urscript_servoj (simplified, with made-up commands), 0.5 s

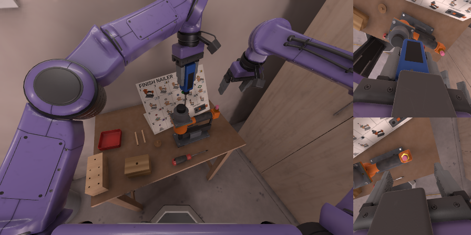R joints 131 48 67 94 -39 -102 63, 554 -228 313, 25 5 -97, 19 -98 0, 84. L joints 126 -7 71 42 86 128 -142, 543 -37 366, -1 -2 -100, 59 -81 1, 46. Torso joints 710. Base. Head 0 49. Camera 129 0 623, 66 0 -76, 0 -100 0
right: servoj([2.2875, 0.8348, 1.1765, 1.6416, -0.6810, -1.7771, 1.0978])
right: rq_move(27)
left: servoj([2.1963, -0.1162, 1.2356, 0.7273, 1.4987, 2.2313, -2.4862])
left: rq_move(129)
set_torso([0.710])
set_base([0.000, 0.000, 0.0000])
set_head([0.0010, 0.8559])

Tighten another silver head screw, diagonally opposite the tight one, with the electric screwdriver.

right: servoj([2.2885, 0.8364, 1.1764, 1.6442, -0.6815, -1.7771, 1.0987])
left: servoj([2.1859, -0.0875, 1.2532, 0.7865, 1.5017, 2.1919, -2.4351])
left: rq_move(156)
